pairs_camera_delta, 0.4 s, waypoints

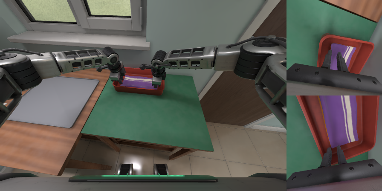R 78 -71 606, 3 40 92, 13 -91 39, 18. L -144 -97 626, 4 40 92, 13 -91 39, 18. Base. Head 0 51. Camera 1300, 0 -62 -78

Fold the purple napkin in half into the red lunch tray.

R: position x=+11 y=-4 z=-78 rotation rx=-0.4 ry=+0.0 rz=+0.0 grip=+34 | L: position x=-24 y=-7 z=-74 rotation rx=-0.3 ry=-0.1 rz=+0.1 grip=+40 | base forward=+0 left=+0 turn_left=+0.0 | head pan=+0.2 tilt=+0.0
